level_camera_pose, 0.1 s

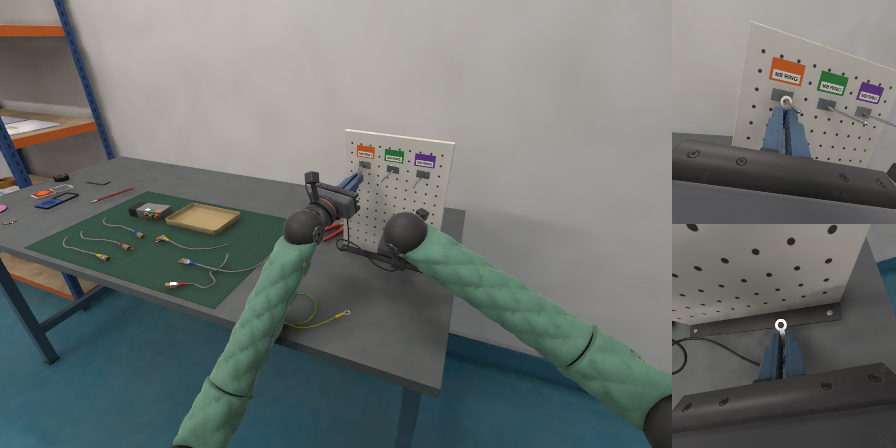R 168 509 715, 14 76 63, 93 11 -35, 5. L 51 312 789, 57 -25 78, 81 0 -59, 5. Camera 553, 0 49 87, 100 0 0
R542627429514576563593511465005 L513578447557475578581500441005

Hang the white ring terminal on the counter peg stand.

R542627429514576563593512465000 L513578447557475578581500441045
